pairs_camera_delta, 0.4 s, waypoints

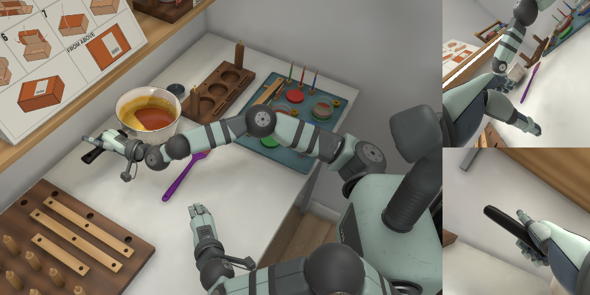R -358 6 1155, -78 32 54, -48 -86 -18, 0, tips 52 83 65, 18 31 61, 4 27 54, -9 24 44. L -44 198 1011, -17 20 97, 19 97 -16, 81, tips 13 10 103, 18 -89 104, 3 -90 105, -11 -90 102. Base. Camera 971, 3 -65 -76

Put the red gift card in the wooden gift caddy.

R: position x=+0 y=+28 z=+31 rotation rx=+1.5 ry=+1.1 rz=-0.9 thumb thumb_x=+2 thumb_y=-3 thumb_z=+1 index index_x=+1 index_y=+2 index_z=-7 middle middle_x=+0 middle_y=+4 middle_z=-7 ring ring_x=+0 ring_y=+4 ring_z=-3 | L: position x=+0 y=+0 z=-1 | base forward=+0 left=+0 turn_left=+0.0
